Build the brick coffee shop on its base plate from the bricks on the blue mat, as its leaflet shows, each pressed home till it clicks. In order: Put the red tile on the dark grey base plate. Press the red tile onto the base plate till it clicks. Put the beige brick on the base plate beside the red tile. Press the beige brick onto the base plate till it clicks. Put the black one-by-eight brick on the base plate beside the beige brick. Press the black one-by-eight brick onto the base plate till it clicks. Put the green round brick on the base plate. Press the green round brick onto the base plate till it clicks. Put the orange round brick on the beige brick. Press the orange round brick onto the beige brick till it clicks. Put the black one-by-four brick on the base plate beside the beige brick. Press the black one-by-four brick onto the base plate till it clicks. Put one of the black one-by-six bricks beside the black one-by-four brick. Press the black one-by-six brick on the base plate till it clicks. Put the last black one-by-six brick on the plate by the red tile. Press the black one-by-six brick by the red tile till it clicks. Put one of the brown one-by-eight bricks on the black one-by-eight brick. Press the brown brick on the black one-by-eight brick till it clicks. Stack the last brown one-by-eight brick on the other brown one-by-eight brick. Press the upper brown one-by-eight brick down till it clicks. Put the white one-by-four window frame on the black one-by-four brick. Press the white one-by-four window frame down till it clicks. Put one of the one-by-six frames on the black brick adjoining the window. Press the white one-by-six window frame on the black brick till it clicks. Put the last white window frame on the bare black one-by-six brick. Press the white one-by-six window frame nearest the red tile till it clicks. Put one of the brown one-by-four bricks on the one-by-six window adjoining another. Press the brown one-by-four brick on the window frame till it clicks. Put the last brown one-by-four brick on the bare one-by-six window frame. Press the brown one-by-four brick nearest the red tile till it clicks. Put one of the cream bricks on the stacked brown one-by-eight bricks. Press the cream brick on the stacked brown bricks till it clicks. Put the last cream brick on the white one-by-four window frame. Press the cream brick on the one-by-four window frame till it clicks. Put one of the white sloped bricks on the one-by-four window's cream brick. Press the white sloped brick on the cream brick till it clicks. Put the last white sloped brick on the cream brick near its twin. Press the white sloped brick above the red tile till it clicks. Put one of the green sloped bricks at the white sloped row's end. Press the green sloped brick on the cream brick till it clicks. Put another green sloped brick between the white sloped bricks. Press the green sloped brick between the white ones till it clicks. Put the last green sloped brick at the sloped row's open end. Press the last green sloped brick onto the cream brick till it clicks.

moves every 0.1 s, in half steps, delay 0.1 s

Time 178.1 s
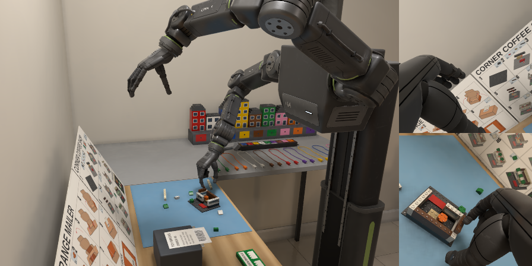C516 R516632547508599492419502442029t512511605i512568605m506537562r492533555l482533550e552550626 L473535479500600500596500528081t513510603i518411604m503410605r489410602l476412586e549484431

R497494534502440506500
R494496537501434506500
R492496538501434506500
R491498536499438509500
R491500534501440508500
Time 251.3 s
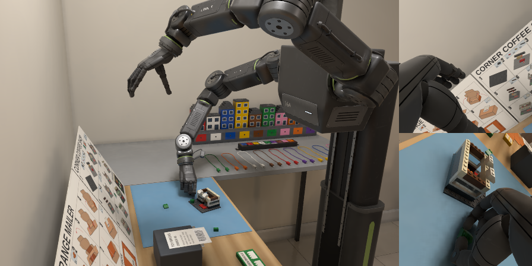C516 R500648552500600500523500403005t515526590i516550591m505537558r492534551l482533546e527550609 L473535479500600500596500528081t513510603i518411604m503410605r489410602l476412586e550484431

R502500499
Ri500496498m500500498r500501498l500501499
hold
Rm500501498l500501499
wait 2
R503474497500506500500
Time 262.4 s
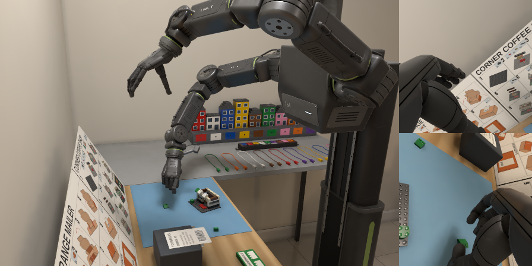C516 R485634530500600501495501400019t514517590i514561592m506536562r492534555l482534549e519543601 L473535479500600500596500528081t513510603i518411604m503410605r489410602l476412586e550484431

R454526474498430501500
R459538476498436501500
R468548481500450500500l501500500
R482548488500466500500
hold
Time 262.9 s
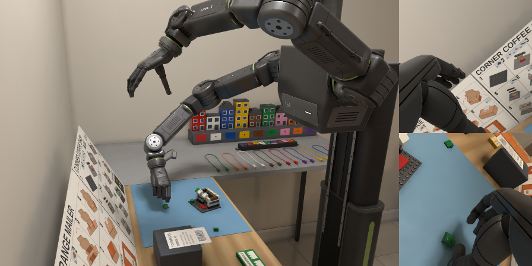C516 R476641525501600500539499408019t514517590i514561592m506536562r492533555l482533550e514556585 L473535479500600500596500528081t513510603i518411604m503410605r489410602l476412586e550484431

R499514498
hold
R502498499501500502500
R502498499
Rt500502500i500497500
R508508503t501505500i501495500
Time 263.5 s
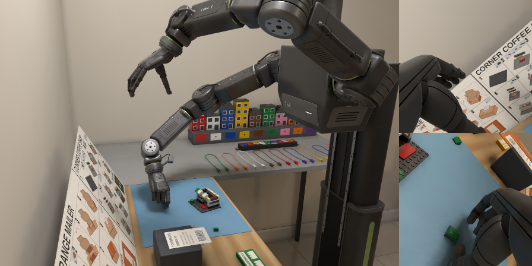C516 R476644525500600500544500410019t514517590i514561592m506536562r492533555l482533550e514559579 L473535479500600500596500528081t513510603i518411604m503410605r489410602l476412586e550484431

R515518505i501495500
R516522506t500504500i501495500
R510518502i501495500
Ri501495500
Rt500502500i500495500
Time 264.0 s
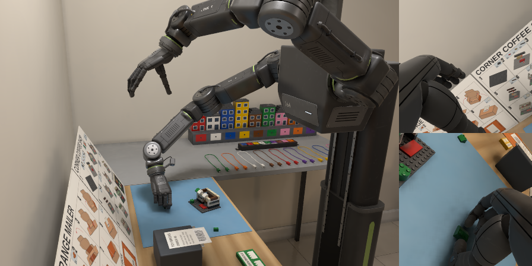C516 R477647525500600500543500410010t514523590i515554592m506536562r492533555l482533550e515562578 L473535479500600500596500528081t513510603i518411604m503410605r489410602l476412586e550484431

Rt500503500i500495500
Rt500504500i500495500
R503498501t500501500i500499500
R503500501t500502499i500497498m500500499r500500499
Rt501503498i501496497m500500497r500500497l500500498
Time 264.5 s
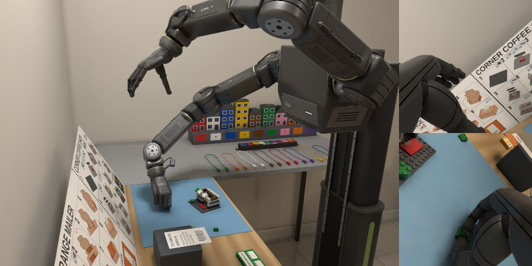C516 R477648525500600500543500410006t514525591i515550593m506536562r492533555l482533550e515561578 L473535479500600500596500528081t513510603i518411604m503410605r489410602l476412586e550484431

hold
Rt501504499i501494498m500500497l500500498
Rm500500497r500500498l500500498
Rr500500498
Rm500500497r500500498l500500498
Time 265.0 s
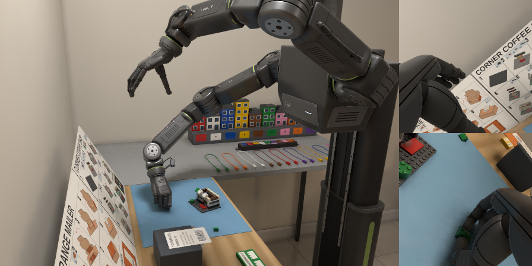C516 R477648525500600500543500410005t515525590i515549592m506536558r492533552l482533547e515562578 L473535479500600500596500528081t513510603i518411604m503410605r489410602l476412586e550484431

R504486500500502500500e496488506
R510460502501510502500t500504498m500500498r500501498l500501498e493468535
R519436503501522502500e498448568
R535426507501540502500e509438592
R549432508500556500500m500501499r500501499l500501499e516436595
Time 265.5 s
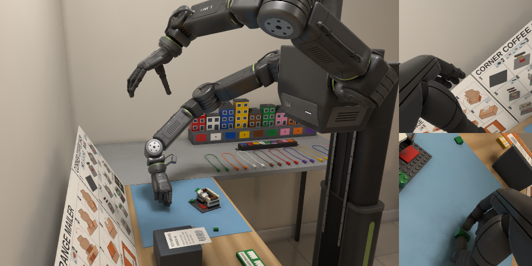C516 R478643526499600500539501408005t515525591i515549593m506536555r492534550l482534545e515557584 L473535479500600500596500528081t513510603i518411604m503410605r489410602l476412586e550484431

R558444508499568498500e522436588
R557460506497568499500e514438564
R552472504497562499500e507442543
R547482504497556499500e505454528
R546486502498552496500e518484532
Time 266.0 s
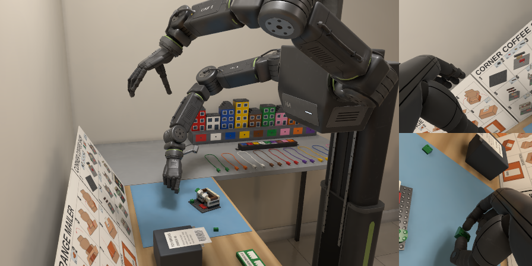C516 R488632528499600501496501400006t515525590i515549593m506537554r492535549l482535544e518543600 L474535479500600500596500528081t513510603i518411604m503410605r489410602l476412586e550484431

R551490502498552496500e544526547
R550492505499556498500
R549494508500564500500
R550496509499570503500
R551498509499574503500
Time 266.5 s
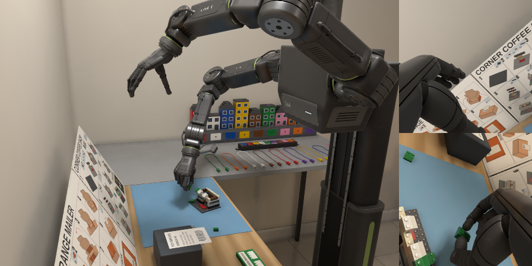C516 R498631529501600501458502409006t515525590i515549593m506537554r492535549l482535544e527547610 L473535479500600500596500528081t513510603i518411604m503410605r489410602l476412586e550484431

R553502508499576503500
R548510506499566503500
R539518505499552503500
R525518502499532503500
hold
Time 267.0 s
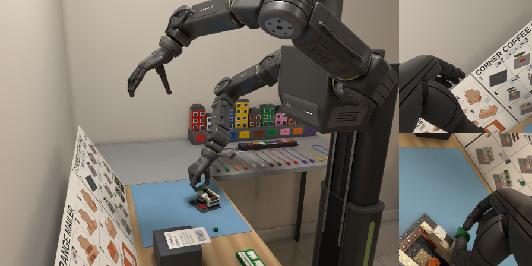C516 R508632531501600500420501440006t515525590i515549593m506537554r492535549l482535544e537558613 L473535479500600500596500528081t513510603i518411604m503410605r489410602l476412586e550484431

hold
hold
hold
hold
R504502498503496516500
R504504500504494529500e508512499
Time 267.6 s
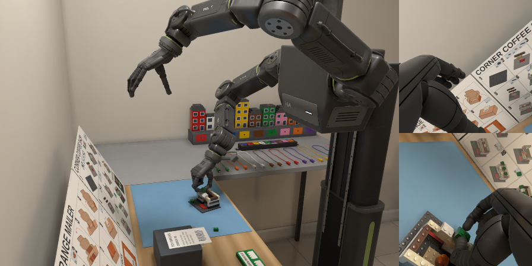C516 R510633531500600500416500446006t515525590i515549593m506537554r492535549l482535544e538560613 L473535479500600500596500528081t513510603i518411604m503410605r489410602l476412586e549484431

R504506500503494527500
R504506498501496517500
R502504499t499503499i501494496r500501499
hold
R501500497
